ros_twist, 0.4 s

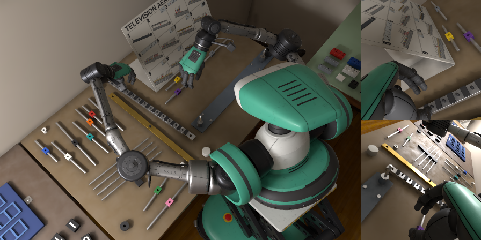R 504 83 907, -3 3 -100, -31 95 4, 31, tips 15 22 125, 23 68 125, 6 69 125, -10 40 66, -21 39 60. L 656 293 874, 2 -4 -100, -39 92 -5, 29, tips 15 -25 124, 23 -68 126, 6 -69 125, -10 -41 66, -21 -39 60. Base. Camera -33 507 1835, 40 -27 -87, -56 -83 0

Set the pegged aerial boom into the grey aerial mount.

right_twist: {linear: {x: -0.098, y: 0.188, z: -0.081}, angular: {x: 0.00, y: 0.00, z: 0.01}}
right_gripper: {position: 0.029}
right_thumb: {thumb_x: 0.000, thumb_y: 0.000, thumb_z: 0.000}
right_index: {index_x: 0.000, index_y: 0.005, index_z: 0.000}
right_middle: {middle_x: 0.002, middle_y: -0.001, middle_z: 0.000}
right_ring: {ring_x: 0.000, ring_y: 0.000, ring_z: -0.003}
right_little: {little_x: 0.001, little_y: 0.002, little_z: 0.000}
left_twist: {linear: {x: 0.041, y: 0.013, z: -0.044}, angular: {x: 0.02, y: 0.01, z: -0.17}}
left_gripper: {position: 0.029}
left_thumb: {thumb_x: 0.000, thumb_y: 0.000, thumb_z: 0.000}
left_index: {index_x: 0.000, index_y: 0.000, index_z: 0.000}
left_middle: {middle_x: 0.000, middle_y: 0.000, middle_z: 0.000}
left_ring: {ring_x: 0.000, ring_y: 0.000, ring_z: 0.000}
left_little: {little_x: 0.000, little_y: 0.000, little_z: 0.000}
cmd_vel: {linear: {x: 0.000, y: 0.000}, angular: {z: 0.000}}
